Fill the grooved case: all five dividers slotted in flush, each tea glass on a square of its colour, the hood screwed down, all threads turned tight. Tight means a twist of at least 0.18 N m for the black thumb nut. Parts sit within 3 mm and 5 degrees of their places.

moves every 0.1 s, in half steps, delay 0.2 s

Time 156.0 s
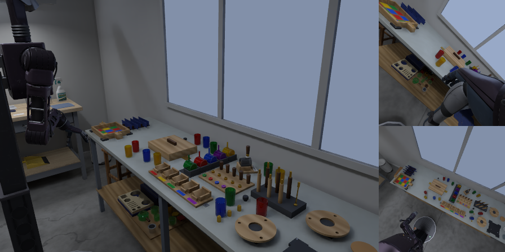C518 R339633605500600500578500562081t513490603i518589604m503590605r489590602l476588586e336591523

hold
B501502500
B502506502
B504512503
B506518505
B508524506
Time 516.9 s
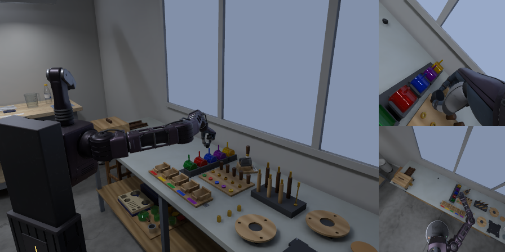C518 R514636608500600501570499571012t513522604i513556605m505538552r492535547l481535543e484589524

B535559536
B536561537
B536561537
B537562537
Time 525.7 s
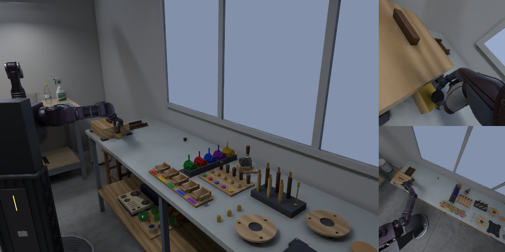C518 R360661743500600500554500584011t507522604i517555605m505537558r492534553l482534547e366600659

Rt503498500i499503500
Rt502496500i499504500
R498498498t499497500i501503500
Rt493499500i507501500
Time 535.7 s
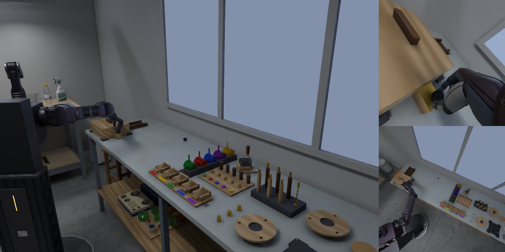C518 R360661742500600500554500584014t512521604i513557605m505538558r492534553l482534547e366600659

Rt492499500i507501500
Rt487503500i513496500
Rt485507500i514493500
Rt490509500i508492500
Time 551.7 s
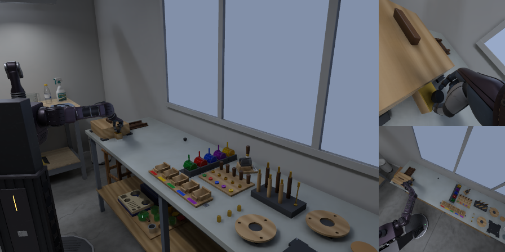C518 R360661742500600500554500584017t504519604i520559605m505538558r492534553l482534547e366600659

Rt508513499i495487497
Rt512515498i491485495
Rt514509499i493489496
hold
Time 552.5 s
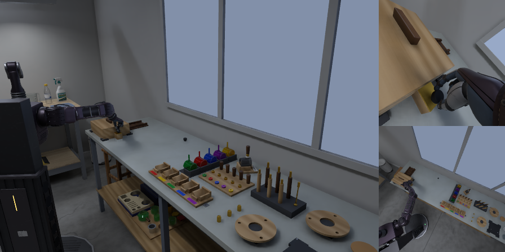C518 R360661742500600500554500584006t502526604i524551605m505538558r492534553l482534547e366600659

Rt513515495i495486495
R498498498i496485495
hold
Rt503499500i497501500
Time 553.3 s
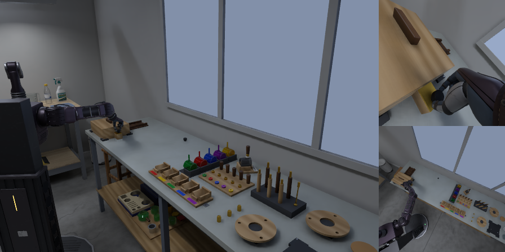C518 R360661742500600500554500584016t512519604i512558605m505538558r492534553l482534547e365600659

Rt485505500i514495500
Rt486508500i513492500
Rt494510500i506491500
Rt505512500i498489498
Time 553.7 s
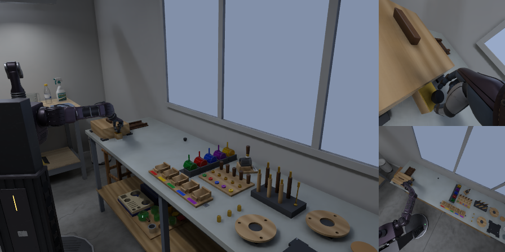C518 R360661742500600499554500584015t500520604i524557605m505538558r492534553l482534547e365600659

Rt512515499i492485496
Rt514510499i492488496
Rt514509499
hold
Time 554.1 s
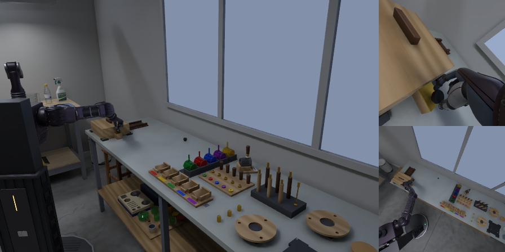C518 R360661742500600499554500584003t499528604i526549605m505538558r492534553l482534547e365600659

Rt513511498i493489495
Rt513513496i493489494
Rt513514495i493488494
Rt513515494i495487494
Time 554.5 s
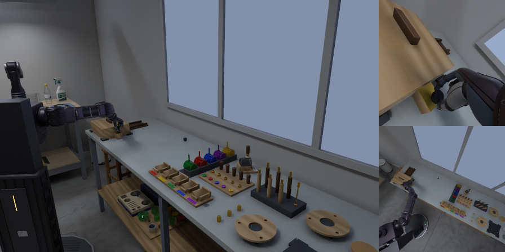C518 R360661743500600500554500584008t502524605i522551605m505538558r492534553l482534547e365600659

Rt512516494i496486494
Ri498485495
Rt504500500i497501500
Rt501498500i498503500
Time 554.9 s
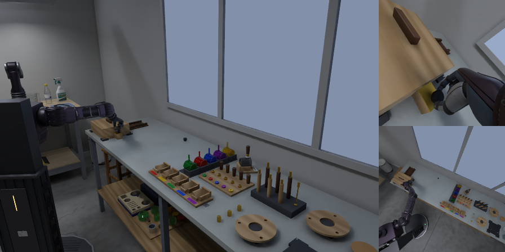C518 R360661742500600500554500584012t511522604i515555605m505538558r492534553l482534547e366600659

Rt501496500i499505500
Rt499497500i501503500
Rt493499500i507501500
Rt486503500i512496500
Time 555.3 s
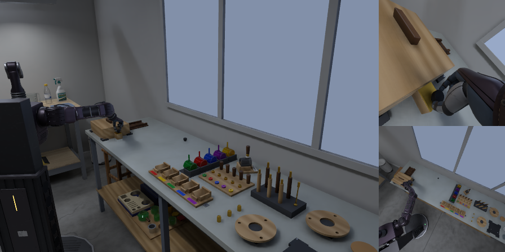C518 R360661742500600500554500584017t513519604i512559605m505538558r492534553l482534547e365600659

Rt485507500i514493500
Rt490509499i508492499
Rt501511499i501490498
Rt509514499i493487497
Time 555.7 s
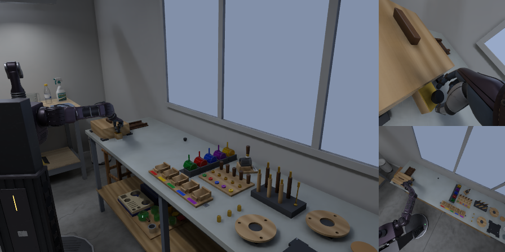C518 R360661742500600500554500584012t498522605i526555605m505538558r492534553l482534547e365600659

Rt513515498i492485495
Rt514509499i494489496
Ri494489496
Rt514510498i493489495
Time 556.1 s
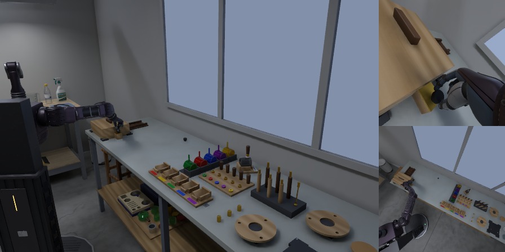C518 R360661742500600500554500584002t499528604i525549605m505538558r492534553l482534547e366600659

Rt513511497i492489495
Rt514512496
Rt514514495i493488494
Rt513515495
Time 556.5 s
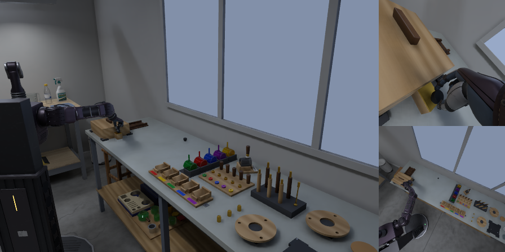C518 R360661743500600500554500584007t502525604i522552605m505538558r492534553l482534547e366600659

Rt512516494i496486494
Ri499485495
Rt503499500i497502500
Rt502496500i499505500
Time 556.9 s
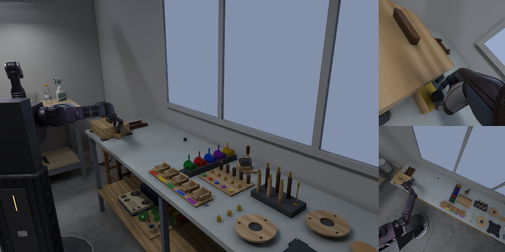C518 R360661742500600500554500584012t510522604i514555605m505538558r492534553l482534547e366600659

Rt501496500
Rt496498500i504502500
Rt488501500i510498500
Rt484506500i514494500
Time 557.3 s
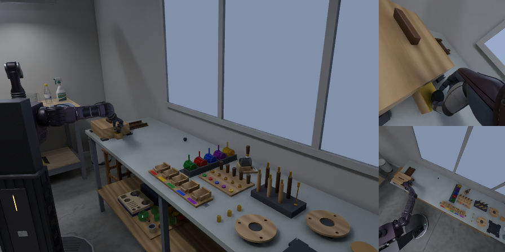C518 R360661742500600500554500584018t513518604i513560605m505538558r492534553l482534547e365600659

Rt487508500i512493500
Rt496510499i504491499
Rt507513499i496488497
Rt512515498i491485495
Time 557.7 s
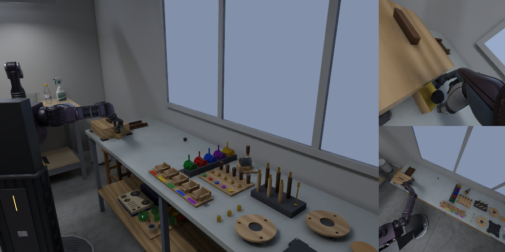C518 R360661742500600500554500584010t496523604i528554605m505538558r492534553l482534547e365600659

Rt514508499i493489496
hold
Ri494490496
Rt512510497i493489495
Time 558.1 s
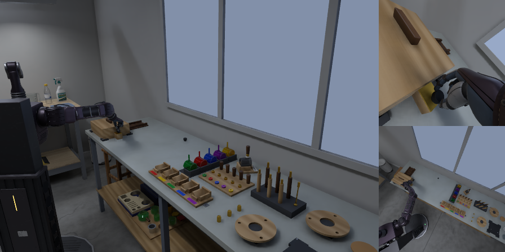C518 R360661742500600500554500584003t500528604i525550605m505538558r492534553l482534547e366600659

Rt512511496
Rt513513495i494488494
hold
Rt511516495i496486495
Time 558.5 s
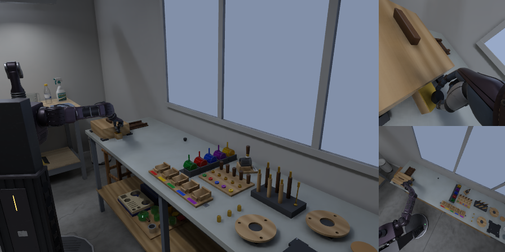C518 R360661743500600500554500584009t505524604i520553605m505538558r492534553l482534547e365600659

hold
Rt503500499i496501500
Rt502497499i498503500
Rt501496500i499505500
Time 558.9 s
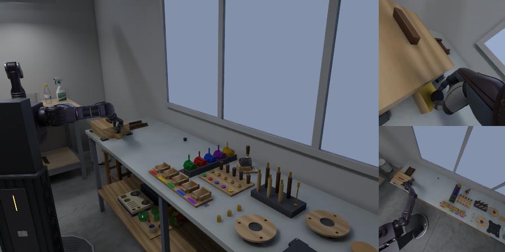C518 R360661742500600500554500584012t512522605i514556605m505538558r492534553l482534547e366600659

Rt498497500i502503500
Rt491500500i508500500
Rt485504500i513496500
Rt485508500i513493500
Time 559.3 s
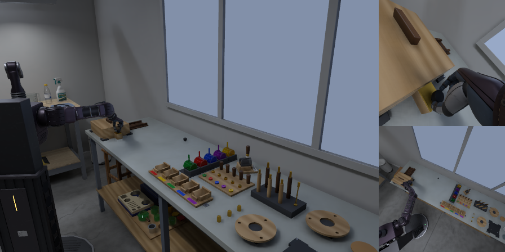C518 R360661742500600500554500584018t511518604i514560605m505538558r492534553l482534547e365600659

Rt492509500i507492500
Rt503512499i499489498
Rt511515499i493486496
Rt513514498i492485495
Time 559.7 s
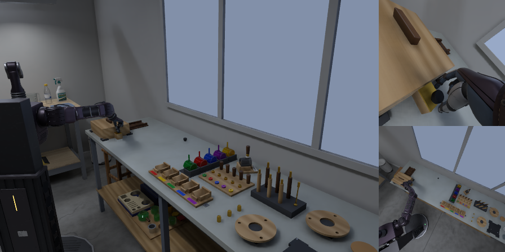C518 R360661742500600499554500584007t496525604i527552605m505538558r492534553l482534547e365600659

Rt514509499i494489496
Ri494489495
Rt514510498i493489495
Rt514511496i492489494
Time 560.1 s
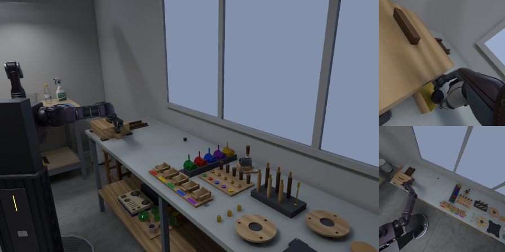C518 R360661742500600500554500584003t500528604i525549605m505538558r492534553l482534547e366600659

Rt514512495
Rt514514495i494487494
Ri496486495
Rt511517495
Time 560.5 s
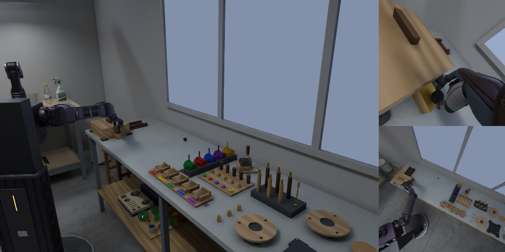C518 R360661743500600500554500584010t505523604i519553605m505538558r492534553l482534547e366600659

R496498498i499485495
Rt504498500i497502500
Rt503495499i497505499
Rt501496499i499505499
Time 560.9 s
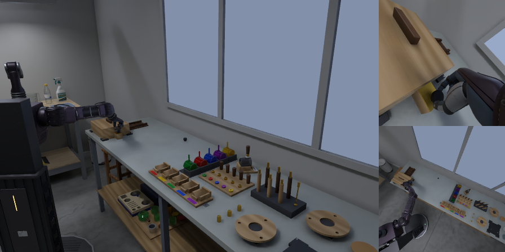C518 R360661742500600500554500584012t511522605i515555605m505538558r492534553l482534547e366600659

Rt494498500i505502500
Rt487502500i511498500
Rt485507500i514493500
Rt489509500i510492500
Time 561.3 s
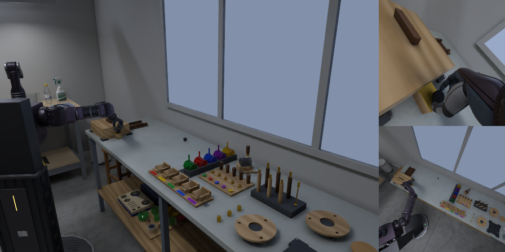C518 R359661743500600500554500584018t511518604i514560605m505538558r492534553l482534547e365600659

Rt498510500i502490499
Rt508513499i495487497
Rt513515498i492485495
Rt514509499i493489496
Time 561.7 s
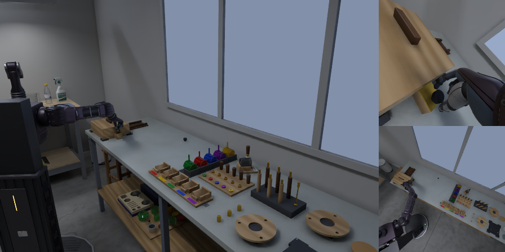C518 R360661742500600499554500584006t496526604i527552605m505538558r492534553l482534547e365600659

hold
Rt514510498i493489495
Rt513511497i493489495
Rt513513496
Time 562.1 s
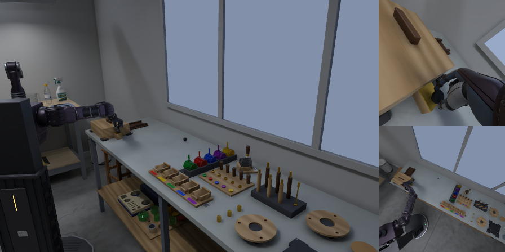C518 R360661742500600500554500584005t501526605i524550605m505538558r492534553l482534547e365600659

Rt513514495i494488494
Rt512516494i495486494
Rt511517494
Ri498485495
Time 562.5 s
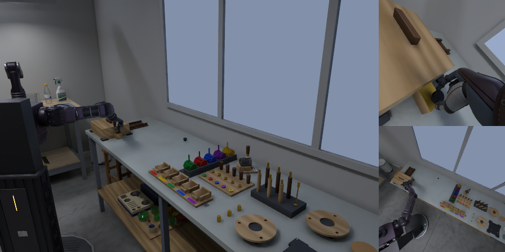C518 R360661743500600500554500584011t507523605i519554605m505538558r492534553l482534547e365600659

Rt503500500i497501500
Rt502497500i498504500
R498498498t501496500i499505500
Rt497497500i503503500
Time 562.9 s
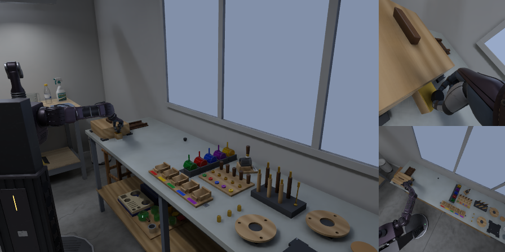C518 R360661742500600500554500584014t512521605i513557605m505538558r492534553l482534547e366600659

Rt490500500i509500500
Rt485505500i514495500
Rt485508500i512492500
Rt494509499i506491499
